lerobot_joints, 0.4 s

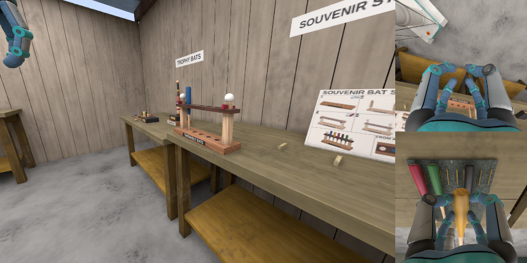R joints 81 116 -108 68 -58 79 -22, 225 -757 138, -3 9 -100, -95 30 5, 38, tips 0 -26 122, 26 0 122, 0 25 123, -26 0 123. L joints 102 64 -71 96 -71 99 147, 465 234 290, 3 -1 -100, -1 100 -1, 28, tips 0 20 123, 21 0 123, 0 -21 123, -21 0 123. Torso joints 395. Base. Head -12 15. Camera 169 -19 235, 94 -20 -26, -21 -98 0
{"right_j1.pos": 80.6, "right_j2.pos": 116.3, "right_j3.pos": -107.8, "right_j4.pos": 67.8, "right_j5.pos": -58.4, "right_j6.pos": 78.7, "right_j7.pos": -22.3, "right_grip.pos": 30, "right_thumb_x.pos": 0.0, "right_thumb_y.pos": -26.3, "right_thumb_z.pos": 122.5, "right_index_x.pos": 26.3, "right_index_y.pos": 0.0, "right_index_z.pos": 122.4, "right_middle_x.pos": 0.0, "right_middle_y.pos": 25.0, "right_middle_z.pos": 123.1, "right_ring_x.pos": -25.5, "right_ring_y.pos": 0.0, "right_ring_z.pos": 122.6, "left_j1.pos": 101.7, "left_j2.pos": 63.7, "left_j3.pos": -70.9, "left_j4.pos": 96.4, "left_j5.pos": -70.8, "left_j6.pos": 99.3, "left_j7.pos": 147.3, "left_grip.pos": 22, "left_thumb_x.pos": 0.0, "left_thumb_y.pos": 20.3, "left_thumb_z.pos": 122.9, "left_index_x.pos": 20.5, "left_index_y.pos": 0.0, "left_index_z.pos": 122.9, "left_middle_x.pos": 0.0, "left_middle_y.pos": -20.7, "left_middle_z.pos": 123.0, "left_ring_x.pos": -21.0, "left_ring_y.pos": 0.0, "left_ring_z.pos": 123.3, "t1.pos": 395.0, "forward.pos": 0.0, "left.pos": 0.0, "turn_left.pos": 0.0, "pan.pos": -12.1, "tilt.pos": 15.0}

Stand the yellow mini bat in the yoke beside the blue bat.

{"right_j1.pos": 81.1, "right_j2.pos": 116.4, "right_j3.pos": -106.5, "right_j4.pos": 68.6, "right_j5.pos": -59.2, "right_j6.pos": 79.8, "right_j7.pos": -20.9, "right_grip.pos": 18, "right_thumb_x.pos": 0.0, "right_thumb_y.pos": -16.6, "right_thumb_z.pos": 119.0, "right_index_x.pos": 13.2, "right_index_y.pos": 1.0, "right_index_z.pos": 117.5, "right_middle_x.pos": -2.0, "right_middle_y.pos": 8.9, "right_middle_z.pos": 116.0, "right_ring_x.pos": -10.6, "right_ring_y.pos": 1.0, "right_ring_z.pos": 116.6, "left_j1.pos": 101.7, "left_j2.pos": 63.7, "left_j3.pos": -70.9, "left_j4.pos": 96.4, "left_j5.pos": -70.8, "left_j6.pos": 99.2, "left_j7.pos": 147.3, "left_grip.pos": 22, "left_thumb_x.pos": 0.0, "left_thumb_y.pos": 20.2, "left_thumb_z.pos": 123.4, "left_index_x.pos": 20.2, "left_index_y.pos": 0.0, "left_index_z.pos": 123.1, "left_middle_x.pos": 0.0, "left_middle_y.pos": -20.6, "left_middle_z.pos": 123.1, "left_ring_x.pos": -21.4, "left_ring_y.pos": 0.0, "left_ring_z.pos": 123.4, "t1.pos": 395.0, "forward.pos": 0.0, "left.pos": 0.0, "turn_left.pos": 0.0, "pan.pos": -12.1, "tilt.pos": 15.0}
